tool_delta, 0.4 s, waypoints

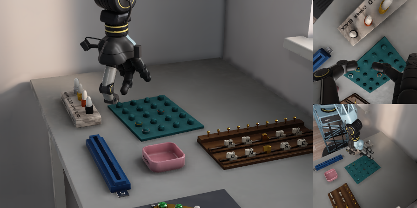R -97 537 1293, 1 100 4, 37 -4 93, 36, tips 0 -31 158, 30 121 160, 0 28 161, -30 124 158. Base. Camera 1390, 0 40 92, 100 0 0

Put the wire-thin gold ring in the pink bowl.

R436479523500499496499t500501500i500503497m500500500r500501499 B500500499
